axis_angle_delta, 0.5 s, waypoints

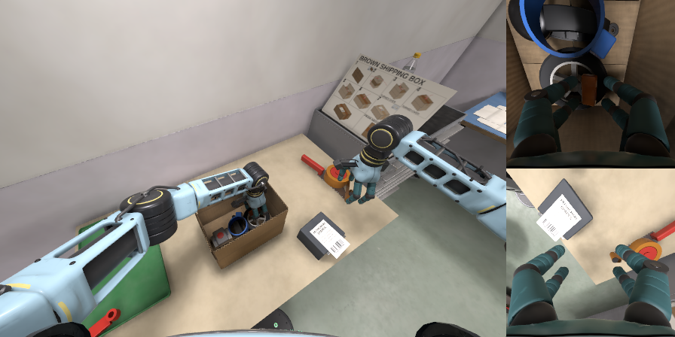R 464 -309 241, -1 0 -100, 100 0 -1, 69, tips 19 -43 131, 19 42 131, -19 43 131, -19 -43 131. L 493 -6 50, 0 0 -100, 86 51 0, 35, tips 19 26 131, 19 -25 132, -19 -25 131, -19 25 131. Base. Head 0 50. Camera 132 -2 731, 65 0 -76, 0 -100 0

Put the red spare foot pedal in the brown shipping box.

right position: 0.0 -0.1 0.0; rotation: -0.99 -0.12 -0.01 0.1; gripper: 7.0; thumb: 0.0 0.0 0.0; index: 0.0 0.0 0.0; ring: 0.0 0.0 0.0
left position: -2.0 0.0 7.0; rotation: -0.14 0.50 -0.86 0.7; gripper: 3.5; thumb: 0.0 0.0 0.0; index: 0.0 -0.1 0.0; middle: 0.0 -0.1 0.0; ring: 0.0 0.1 0.0
base: 0.0 0.1 -0.1
